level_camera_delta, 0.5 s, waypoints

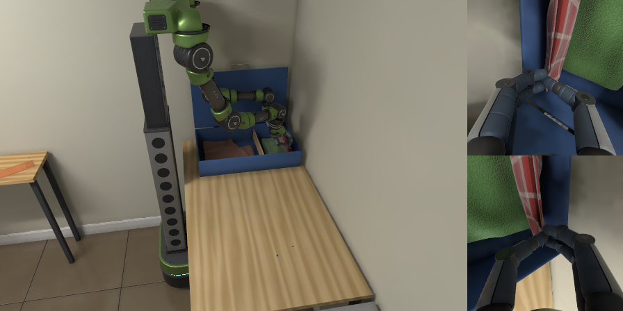R 300 1063 1575, 58 81 9, 80 -59 13, 0, tips 0 -4 142, 12 6 144, -12 6 144. L 268 1062 1775, 59 81 9, -80 59 -13, 0, tips 0 4 141, 12 -5 144, -12 -6 144. Base. Camera 1963, -1 59 81, 100 1 0

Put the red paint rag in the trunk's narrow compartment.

R466524495498500510500t500517490i500487494m500487493 L466524495499500511500t500485491i500512494m500513494 B500500500
